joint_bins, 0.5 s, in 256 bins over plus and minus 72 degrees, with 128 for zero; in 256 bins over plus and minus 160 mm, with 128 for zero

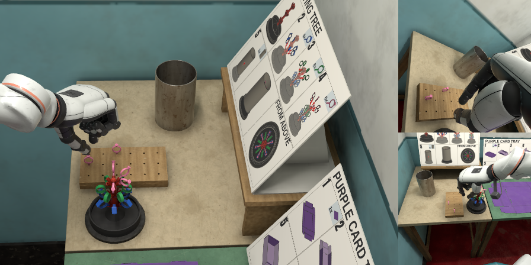R joints 11 -14 130 39 36 -86, 547 13 163, 20 -4 -98, 86 49 15, 0, tips 21 51 176, 22 82 178, 9 62 105, -14 57 93, -31 56 85. Torso joints 455. Base. Camera 134 -906 1157, 44 57 -69, 83 -56 6

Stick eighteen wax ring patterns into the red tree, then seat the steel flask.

116 140 129 148 123 80 1 128 128 128 128 128 128 128 128 128 128 128 128 128 128 128 128 128 128 128
